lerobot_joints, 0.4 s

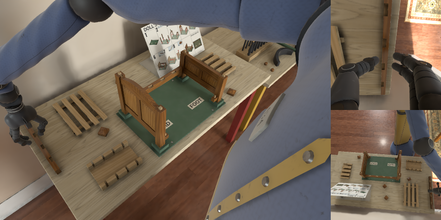R joints 80 10 -124 51 -52 13 71, 948 -104 840, 2 5 -100, 38 92 5, 34, tips 0 -29 177, 15 28 178, -15 27 178. Torso joints 944. Base. Camera 206 165 1694, 25 -59 -77, -91 -42 2
{"j1.pos": 79.7, "j2.pos": 10.1, "j3.pos": -123.8, "j4.pos": 50.9, "j5.pos": -52.1, "j6.pos": 13.3, "j7.pos": 71.1, "grip.pos": 22, "thumb_x.pos": 0.0, "thumb_y.pos": -29.0, "thumb_z.pos": 176.6, "index_x.pos": 15.2, "index_y.pos": 27.7, "index_z.pos": 178.3, "middle_x.pos": -15.2, "middle_y.pos": 27.5, "middle_z.pos": 178.4, "t1.pos": 944.0, "forward.pos": 0.0, "left.pos": 0.0, "turn_left.pos": 0.0}

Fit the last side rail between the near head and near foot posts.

{"j1.pos": 76.4, "j2.pos": 8.2, "j3.pos": -124.3, "j4.pos": 45.8, "j5.pos": -50.9, "j6.pos": 13.7, "j7.pos": 69.3, "grip.pos": 22, "thumb_x.pos": 0.0, "thumb_y.pos": -29.2, "thumb_z.pos": 176.6, "index_x.pos": 15.2, "index_y.pos": 27.7, "index_z.pos": 178.2, "middle_x.pos": -15.2, "middle_y.pos": 27.6, "middle_z.pos": 178.4, "t1.pos": 944.1, "forward.pos": 0.0, "left.pos": 0.0, "turn_left.pos": 0.0}
